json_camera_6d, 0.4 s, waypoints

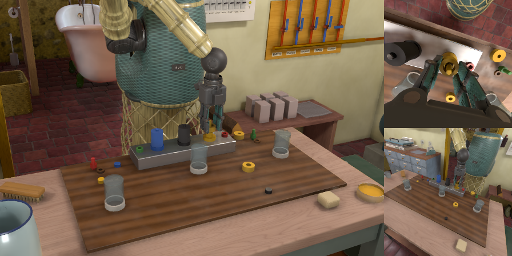R 67 -10 1485, -2 91 42, 91 -16 38, 36. Camera 731, 3 -91 -42
{"arm": {"position": [0.067, -0.010, 1.485], "rotation": [-0.411, -0.392, 0.823, 0.911, -0.155, 0.381], "gripper": 0.036}}

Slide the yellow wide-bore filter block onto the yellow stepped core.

{"arm": {"position": [0.066, -0.001, 1.489], "rotation": [-0.408, -0.392, 0.825, 0.913, -0.154, 0.378], "gripper": 0.031}}
